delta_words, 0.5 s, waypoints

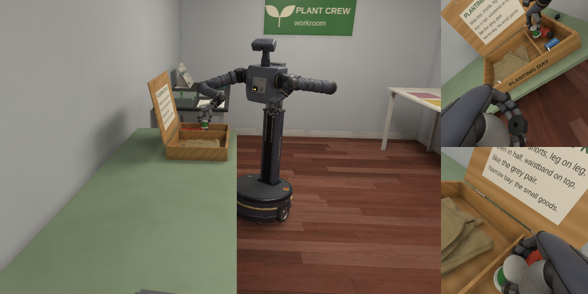R -101 665 2407, -9 95 -29, -95 -17 -27, 33, tips 15 23 125, 23 70 125, 6 71 125, -10 43 56, -22 42 51. L 350 546 2219, 0 100 0, 100 0 7, 26, tips 15 -26 124, 23 -66 125, 6 -67 125, -10 -43 56, -22 -42 51. Base. Camera 1588, 1 33 94, 100 -2 0

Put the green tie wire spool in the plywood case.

R right 1 down 5 near 3 tipaway 0 close 14t501515497i499494499m500494499r500500501l501499501 L right 0 close 15t500479494i500508498m500512495r500500500l501501501
